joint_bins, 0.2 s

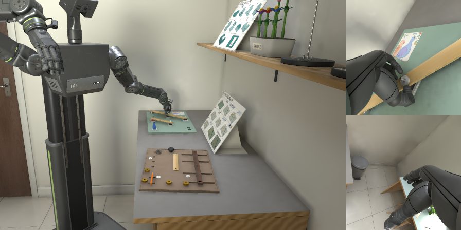R joints -2 123 23 116 -74 62 -141, 452 -305 530, 0 0 -100, 100 0 0, 81, tips 13 -10 103, 18 89 104, 3 90 105, -11 90 102, -24 88 86. L joints -37 38 68 43 28 -40 37, -74 790 35, 0 1 -100, 32 -95 -1, 17, tips 14 -19 91, 14 -60 91, 5 -37 61, -8 -34 54, -18 -33 49. Torso joints 864. Base. Camera 1264 -676 657, -63 72 -30, 74 67 3

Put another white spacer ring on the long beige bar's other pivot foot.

128 128 128 128 128 128 128 255 128 128 128 128 128 128 128 128 128 128 128 128 128 128 128 115 119 135 160 128 109 135 55 128 128 128 128 128 128 128 128 128 128 128 128 127 127 128 128 128 128 128
